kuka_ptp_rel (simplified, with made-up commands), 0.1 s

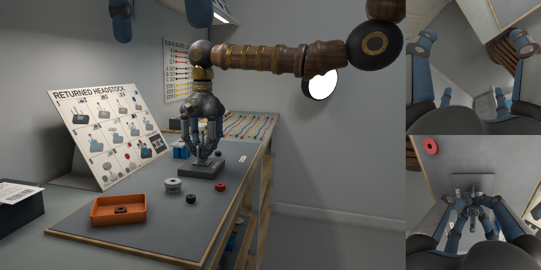R joints 7 2 11 92 0 -94 37, 534 -385 78, 0 1 -100, 57 -82 0, 13, tips 0 -16 179, 15 0 179, 0 16 178, -17 0 179. L joints -66 62 96 120 -63 -99 37, 559 205 368, 0 0 -100, 0 -100 0, 195, tips 0 110 179, 110 0 179, 0 -110 179, -110 0 179. Torso joints 681. Base. Camera 412 435 322, 14 -96 -23, -99 -15 0

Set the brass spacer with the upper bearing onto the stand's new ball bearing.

R: PTP_REL {A1 0.01, A2 0.02, A3 0.01, A4 -0.08, A5 -0.01, A6 0.05, A7 -0.02}
R: GRIP(15.1)
R: SET_index({index_x 1.8, index_y 0.0, index_z 0.2})
R: SET_middle({middle_x -0.1, middle_y 1.4, middle_z 0.2})
R: SET_ring({ring_x -1.4, ring_y 0.0, ring_z 0.2})
